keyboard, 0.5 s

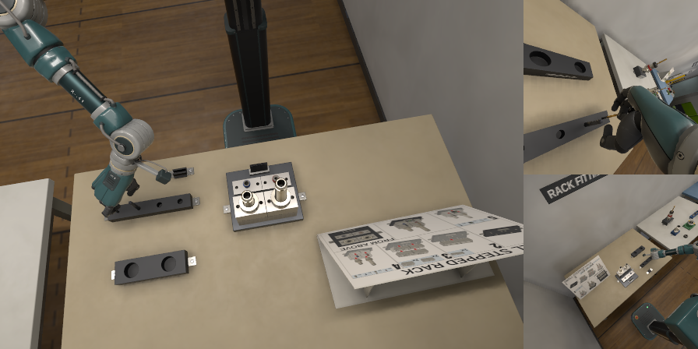R -402 764 242, -22 97 6, -58 -8 -81, 17, tips 17 24 107, 17 69 108, 6 44 75, -10 40 66, -21 39 60. Base. Camera 869, -5 93 37, 100 5 0

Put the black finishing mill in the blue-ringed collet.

> d1 f37 w1 x10 thumb 1 4 0 index 1 -8 0
